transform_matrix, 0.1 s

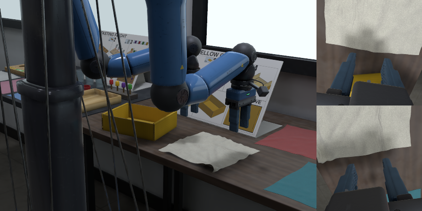R 404 -235 113, 1 0 -100, 100 -5 1, 44. L 414 -26 114, 0 -1 -100, -100 5 0, 44. Base. Camera -687 -894 553, 70 65 -29, 68 -73 1
right matrix: 0.050 0.999 0.005 0.404 0.999 -0.050 0.001 -0.235 0.001 0.005 -1.000 0.113; gripper: 0.044
left matrix: -0.054 -0.999 0.003 0.414 -0.998 0.054 -0.012 -0.026 0.011 -0.004 -1.000 0.114; gripper: 0.044
base: 0.000 0.000 0.000

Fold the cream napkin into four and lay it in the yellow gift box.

right matrix: 0.055 0.998 0.004 0.401 0.998 -0.055 0.001 -0.234 0.001 0.004 -1.000 0.100
left matrix: -0.063 -0.998 0.002 0.412 -0.998 0.063 -0.012 -0.026 0.011 -0.002 -1.000 0.102
